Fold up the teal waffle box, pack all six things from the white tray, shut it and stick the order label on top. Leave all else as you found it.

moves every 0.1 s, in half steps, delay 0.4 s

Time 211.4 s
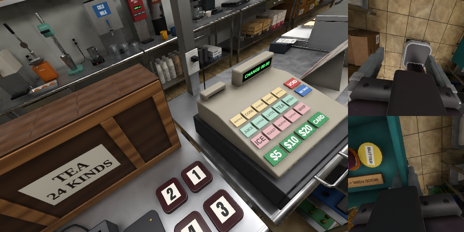C542 R544615156482598489450500587013e579494172 L605587055488599493450500587094e642473087

B545498499
B541499499
B537499500
B532499500
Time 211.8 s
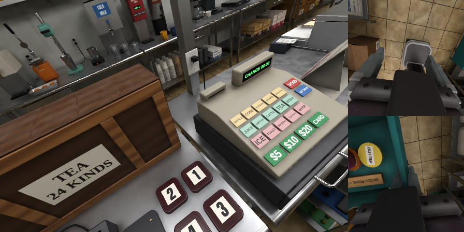C542 R526615146482598489450500587013e564494164 L587587046488599493450500587094e626473079

B528499500
B523499500
B518500500
B513500500
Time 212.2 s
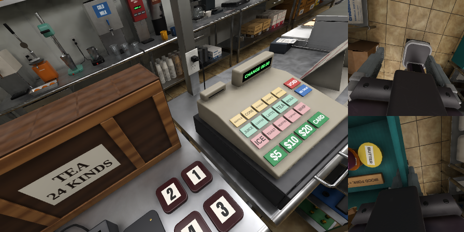C542 R510615137482598489450500587013e545494154 L570587037488599493450500587094e607473069

B508500500
B504500500
B503500500
B506499500
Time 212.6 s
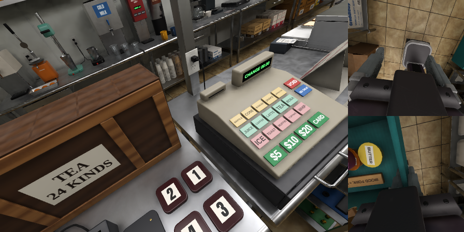C542 R503615134482598489450501587013e539494151 L564587034488599493450500587094e601473065

B511499500
B517500500
B522500500
B527499500
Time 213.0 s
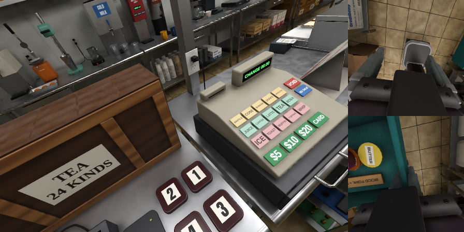C542 R502614133482598489450500587013e536494149 L562586033488599493450500587094e598473064

B531499500
B536499500
B540499500
B544498499
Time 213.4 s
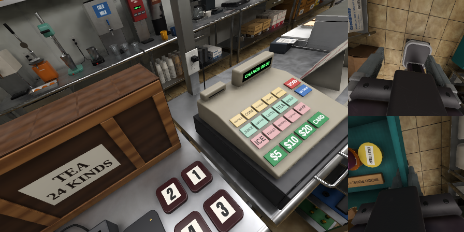C542 R494614128482598489450500587013e529494145 L554587028488599493450500587094e591473059

B548498499
B552498500
B555498500
B559498500
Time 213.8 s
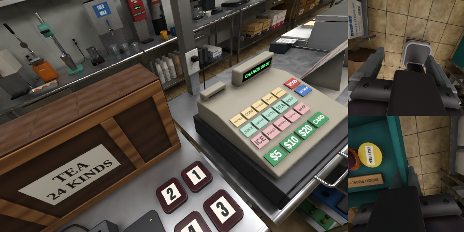C542 R479614121482598489450500587013e514494137 L540587020488599493450500587094e576473052

B562498500
B565498500
B567498499
B569498499
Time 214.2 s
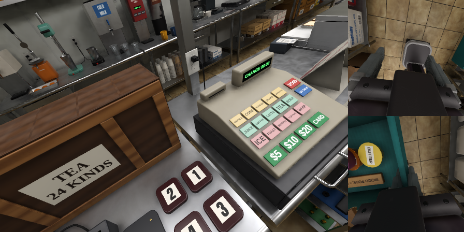C542 R459614110482598489450500587013e494494126 L519587010488599493450500587094e556473041

B571498500
B572498500
B574498500
B575498500
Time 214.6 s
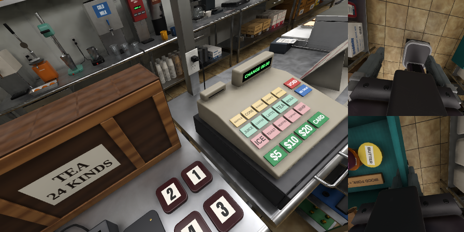C542 R434614097482598489450500587013e469494113 L494587000488599493451500587094e531473027

B575497500
B575497499
B575497499
B575498500
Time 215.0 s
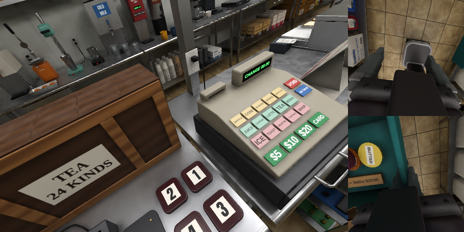C542 R406614082482598489450500587013e442494098 L467587000488599493450500587094e503473012

B574498500
B572498500
B571498499
B570498499
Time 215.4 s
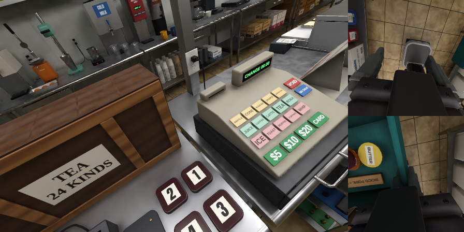C542 R378615067482598489450501587013e414494084 L438587000488599493451500587094e475473000

B567497500
B565498500
B562498500
B559498500
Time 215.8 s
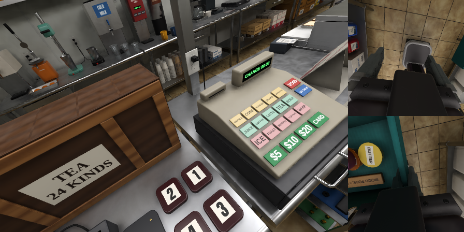C542 R352614053482598489450500587013e387494069 L412587000488599493451500587094e449473000

B555498500
B552498499
B549498499
B545499500
